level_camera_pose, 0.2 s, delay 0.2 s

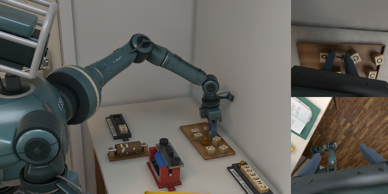R -149 499 493, 0 100 0, -43 0 -90, 110. L 264 801 1392, 12 99 1, 11 0 -99, 27. Base. Camera 830, 0 42 91, 100 0 0
R463625373500600500457500410110 L566700598512599501511500401027 B500500500

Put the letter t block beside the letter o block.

L561690599512599501515500401022
